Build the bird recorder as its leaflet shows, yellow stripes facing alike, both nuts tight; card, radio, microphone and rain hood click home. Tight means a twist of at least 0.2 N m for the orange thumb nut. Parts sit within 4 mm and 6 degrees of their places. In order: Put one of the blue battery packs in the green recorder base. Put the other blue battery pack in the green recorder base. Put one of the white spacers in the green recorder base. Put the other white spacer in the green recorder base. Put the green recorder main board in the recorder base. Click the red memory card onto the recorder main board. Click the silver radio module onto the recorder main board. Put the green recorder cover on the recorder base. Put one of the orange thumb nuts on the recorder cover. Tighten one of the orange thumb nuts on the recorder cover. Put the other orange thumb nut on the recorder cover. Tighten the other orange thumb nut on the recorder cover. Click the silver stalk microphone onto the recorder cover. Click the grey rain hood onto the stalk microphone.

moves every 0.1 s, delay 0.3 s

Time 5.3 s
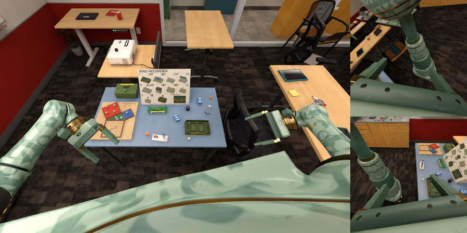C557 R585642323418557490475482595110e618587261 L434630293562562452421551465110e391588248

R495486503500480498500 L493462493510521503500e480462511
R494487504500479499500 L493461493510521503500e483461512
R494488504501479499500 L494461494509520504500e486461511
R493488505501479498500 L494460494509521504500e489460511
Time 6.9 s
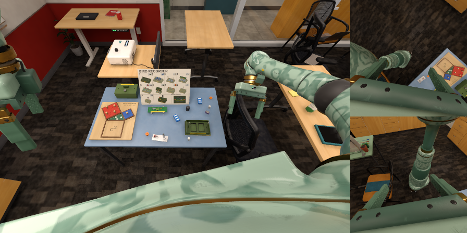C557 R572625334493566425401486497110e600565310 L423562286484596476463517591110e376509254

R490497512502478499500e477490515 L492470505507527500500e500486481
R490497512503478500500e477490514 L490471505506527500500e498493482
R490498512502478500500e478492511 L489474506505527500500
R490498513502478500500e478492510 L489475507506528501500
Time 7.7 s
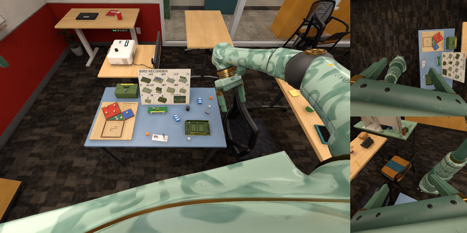C557 R565623344536570438420489441110e581556322 L416539291477597509535500594110e376500240

hold
hold
R499499499
hold
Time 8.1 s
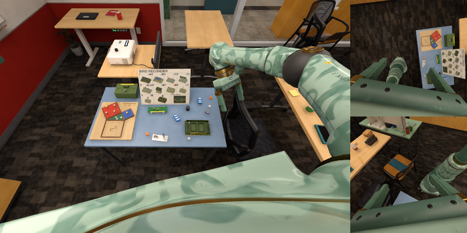C557 R565623344537570438421489440110e580556322 L415539291477597509535500594110e375501239

L499500499
L500500499
hold
hold
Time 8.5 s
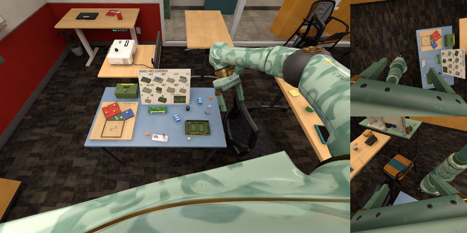C557 R565623344537570438421489440110e581556322 L415539291477597509535500594110e375501239

hold
R495499506501491500500 L493492504502512500500e497501492
R491499512502481501500e484495506 L487484508504525501500
R488499514502477501500e483493506 L482483510504529502500
R488499515502477501500e485498504 L479486511503530502500
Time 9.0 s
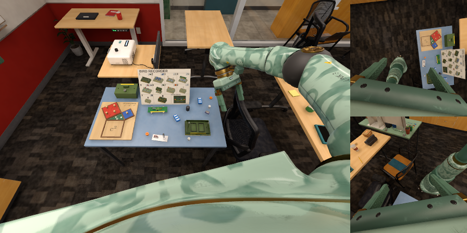C557 R565623345538570439422489439110e579556323 L415539291477597510538500593110e374501238

R488499515502478501500e487499503 L479489512503530503500
R489500516502477501500e488499502 L479491513503530504500
R489500516502477501500 L481494512502525504500
R488500515502478501500 L485496509502519503500
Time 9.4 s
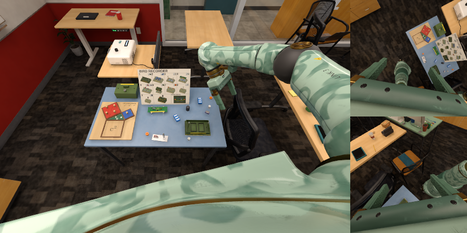C557 R559622352556572459450490414110e573555325 L406532296483595525577497563110e371509235

R487501515502477502500 L491498505501511502500
R486500516502477502500
R487500516501478502500
R487500516501477502500
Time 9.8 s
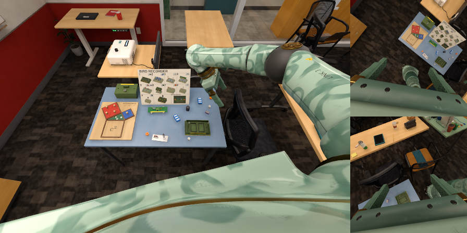C557 R553623359565574482483491402110e569557325 L399530300487594532593500538110e368515233

R485500517501476502500
R485500516501476502500
R484500516501477502500
R485500516501477502500
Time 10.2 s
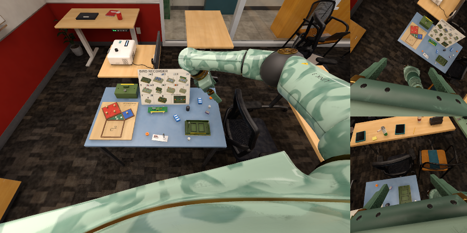C557 R548623365565576503513492401110e568560324 L399530300487594532593500538110e368515233

R484500516501477502500e505509496
R484501515500476502500e506509496
R483501515500476502500
R483500515500476503500
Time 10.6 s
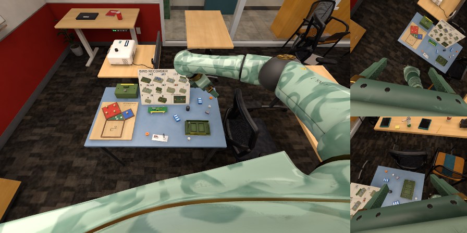C557 R540623374556578528551494414110e569563322 L399530300487594532593500538110e368514233

R483500515499476503500
R482500515499476502500
R482500515499476502500
R482501514499475503500
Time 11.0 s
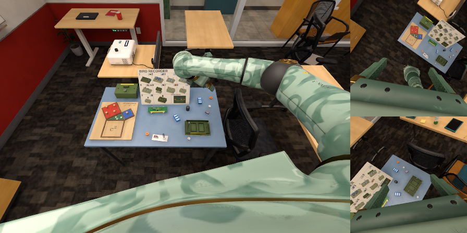C557 R533623379543579544576495435110e572564322 L399530300487594532593500538110e368514233

R482501514499475503500
R482500514499475502500
R482500513498476502500
R481501513498476502500
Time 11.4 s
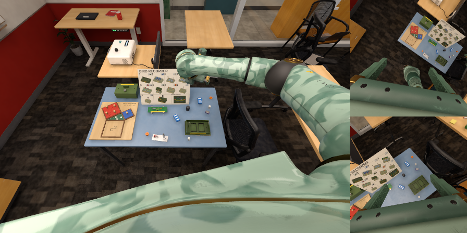C557 R525623386522581554594496467110e574563322 L399530300487594532593500538110e368514233

R481501513498476502500
R481501512498475502500
R481501512498475501500
R482501511498476501500
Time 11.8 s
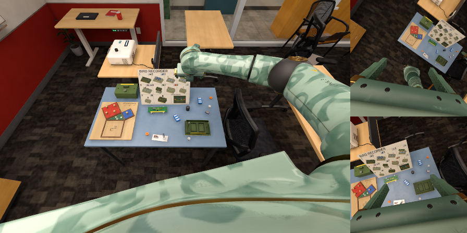C557 R515624393498583556600498508110e574562322 L399530300487594532593500538110e368514233

R485501509498480502500
R489500507499485501500
R495500503499492501500
hold
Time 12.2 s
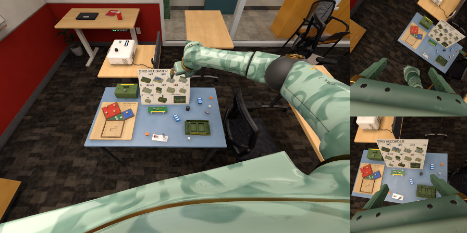C557 R508624397480584550592499539110e571561323 L399530300487594532593500538110e368514233

hold
hold
R500499500
hold
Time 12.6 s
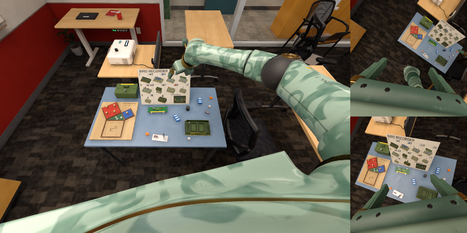C557 R506624398474585546588500548110e570561323 L399530300487594532593500538110e368514233

L501500500
hold
hold
L501499499
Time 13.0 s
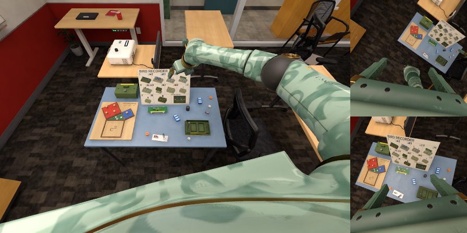C557 R506624398474585546588500548110e570561323 L399530300487594532593500538110e368514233

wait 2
R500501499 L500500500
R500503499 L500503500
R500506499e500507500 L501506500e500506500
R501510500e501513500 L501509499e500510500
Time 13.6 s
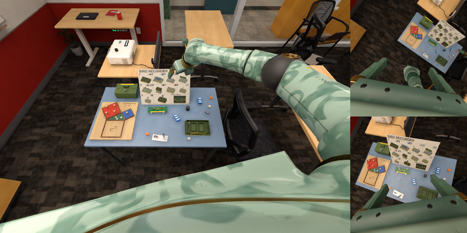C557 R506624398474585546588500548110e570561323 L399530300487594532593500538110e368514234

R501513500e501517499 L500512499e500514501
R500514500e500518499 L500514500e500516501
R500519499e500521499 L500519500e500519501
R500521500e500523499 L500522499e500521500
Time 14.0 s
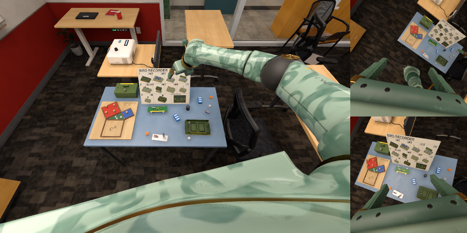C557 R506625398474585546588500548110e570563323 L399530300487594532593500538110e368515234

R500523500e499525499 L500524499e499523500
R500523499e499524499 L500523500e499523500
R500522499e499523499 L500521500e500521500
R500520500e500522500 L501519499e500520500
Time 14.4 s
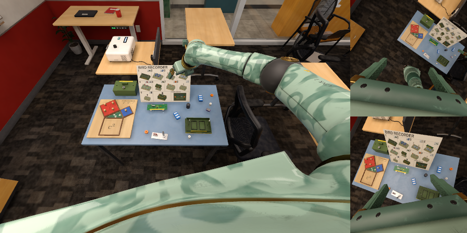C557 R506625398474585546588500548110e569565322 L399531300487594532593500538110e368516234

R500520500e500522500 L501520499e500521500
R500521499e500523500 L500522499e500522500
R500522499e500523499 L500522499e500523500
R500519500e500522500 L500519500e500521501
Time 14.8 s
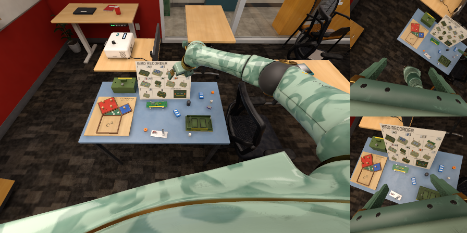C557 R506626398474585546588500548110e569565322 L399531300487594532593500538110e368515234

R500519500e500521500 L500519500e500520501
R500520499e501521500 L501520499e500520501
R500520499e500522500 L501521499e500521500
R501520500e500522500 L500520500e500521501
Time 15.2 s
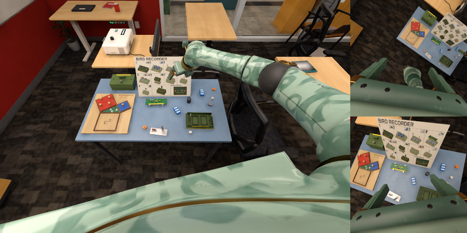C557 R506626398474585546588500548110e569565321 L399532300487594532593500538110e368516234

R500519500e500521500 L500519500e500520501
R500519500e501521500 L500519500e500520500
R500521499e501522500 L500521499e500521500
R501521499e501522500 L500521499e499521500
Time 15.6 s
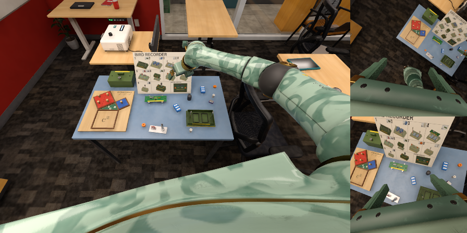C557 R506626398474585546588500548110e570567321 L399532300487594532593500538110e368517234

R501520500e500521500 L500519500e500520501
R500519500e500520501 L500519500e500519501
R500520499e501521501 L500520500e500520501
R500519500e501521501 L500519499e500520501
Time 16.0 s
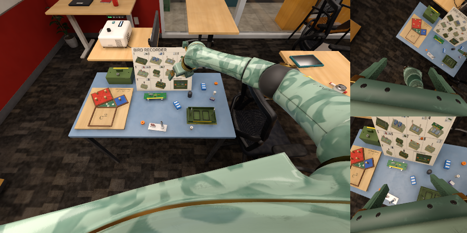C557 R506627397474585546588500548110e570567321 L400532299487594532593500538110e368517233

R500519500e501521501 L500518499e500520501
R500518499e501521501 L500518500e500520501
R501519499e502521501 L500519500e500520501
R501520500e501521501 L501520500e499520501
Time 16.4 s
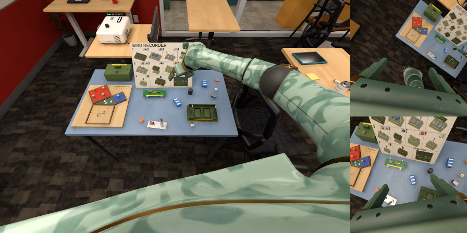C557 R506627396474585546588500548110e571568320 L400532298487594532593500538110e368517233

R500519500e500521501 L501520499e499520501
R500518500e501520502 L500518499e499519501
R500519500e501520502 L500519500e499519501
R500519500e501521502 L500519500e499519502
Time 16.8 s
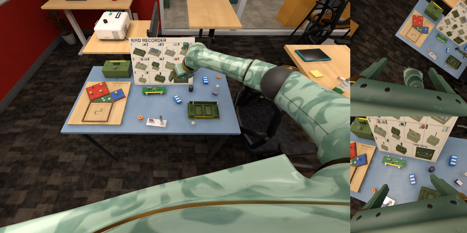C557 R507627395474585546588500548110e571569320 L400532298487594532593500538110e368518232

R500519500e502521502 L500519500e499520502
R501519499e502521502 L501519499e499520502
R500517499e502520502 L501517499e499518502
R500518499e501520502 L500518499e499519501
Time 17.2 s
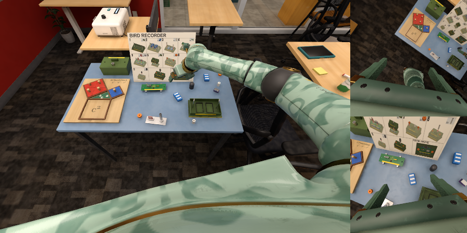C557 R507627394474585546588500548110e573569319 L400532296487594532593500538110e368518231

R500518500e501520502 L500519500e499519501
R500517500e502519503 L500517500e499518502
R500518500e502520503 L500517500e499519502
R501519500e502521503 L500518499e499519502
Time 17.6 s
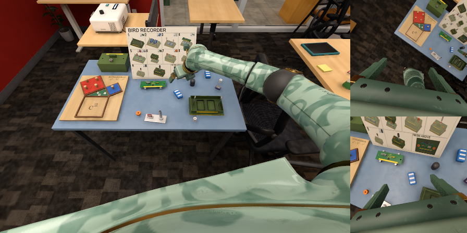C557 R507627392474585546588500548110e574570318 L401532295487594532593500538110e367518230

R501519500e502522502 L500520499e499520501
R500517500e502521503 L500519499e499519502
R500516499e503520503 L500516499e499518503
R500513499e504518504 L501513499e500516503
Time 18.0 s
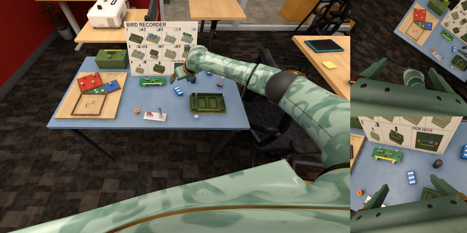C557 R508626390474585546588500548110e575569317 L401532292487594532593500538110e367517229

R500509500e503514503 L501509500e500512503
R500506500e501509502 L500506499e500508502
Re500504501
hold
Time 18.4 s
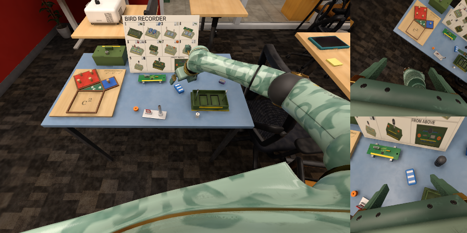C557 R508625388474585546588500548110e578570316 L402530290487594532593500538110e368517228

hold
hold
R500502499500499500460
R501507499500499500460
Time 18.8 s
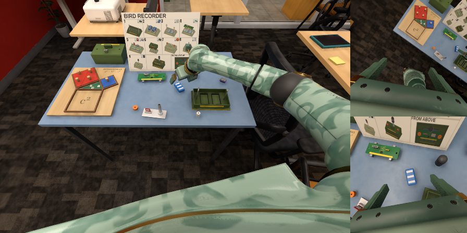C557 R508624387474585546588500548110e578569316 L402529290487594532593500538110e368516227

R501513499500500499460
R500519499500500500483
R500522499
R501515499
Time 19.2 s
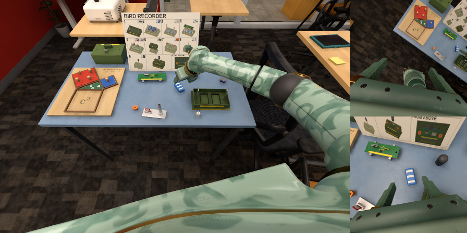C557 R509627387474585546587500549058e577570316 L402529290487594532593500538110e368516227

hold
hold
hold
R497508509
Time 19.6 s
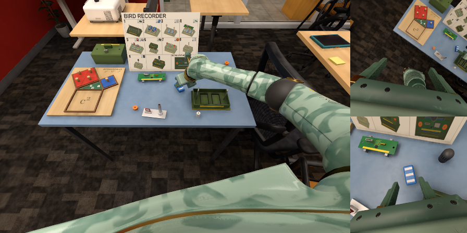C557 R509633387474585546587500549053e576573314 L402529290487594532593500538110e368516227

R493516517
R493518516501501499500 L500500500
R496516510
R498515504
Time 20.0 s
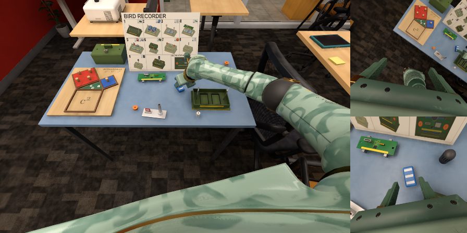C557 R507638392474585546587500549053e571573315 L402529290487594532593500538110e368516227

R500514501
R501508500500500500500
hold
R500500500
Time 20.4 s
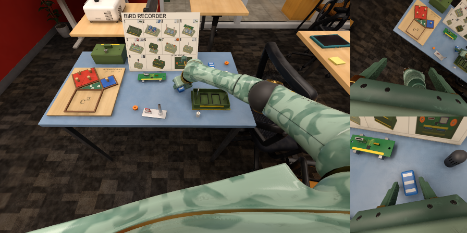C557 R506643394475585547588499548053e564575315 L402529290487594532593500538110e368516227

hold
hold
R500499500500500500471
hold
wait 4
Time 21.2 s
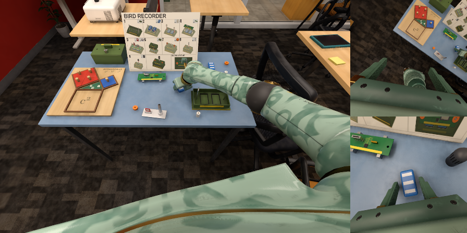C557 R506644394475585547588499548053e563575315 L402529290487594532593500538110e368516227

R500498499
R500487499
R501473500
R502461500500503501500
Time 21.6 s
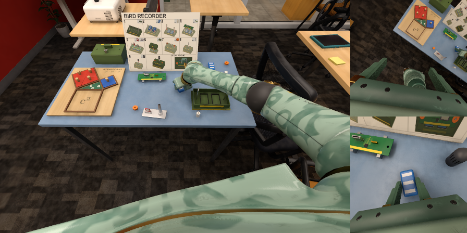C557 R506644394475585547588499548036e563575315 L402529290487594532593500538110e368516227

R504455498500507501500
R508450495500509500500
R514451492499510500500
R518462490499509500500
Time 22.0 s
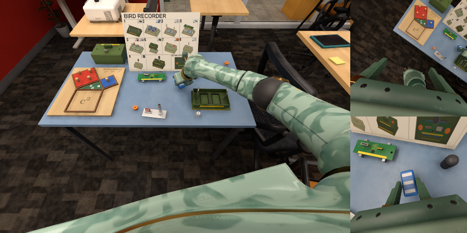C557 R506631394476584548589500545037e570571317 L402529290487594532593500538110e368516227

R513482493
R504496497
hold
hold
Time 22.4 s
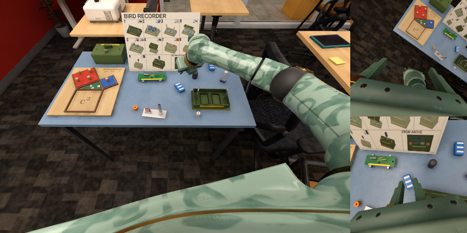C557 R512614390482584551594500534024e579565317 L402529290487594532593500538110e368516227

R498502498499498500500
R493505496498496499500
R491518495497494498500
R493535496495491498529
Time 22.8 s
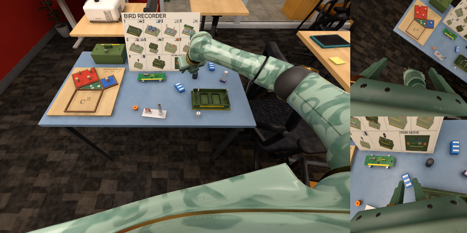C557 R512614390482585550594500534024e579565317 L402529290487594532593500538110e368516227

R497542497495490498500
R499536498496491498500
R500524498497494499500
R500510498
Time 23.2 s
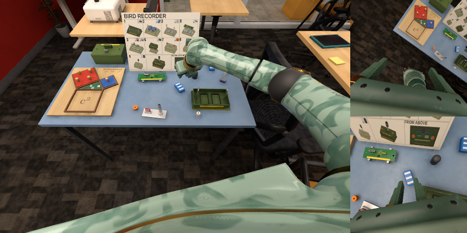C557 R509624388479588543590500544053e574569317 L402529290487594532593500538110e368516227

R500502499500500500500
hold
hold
R498505504
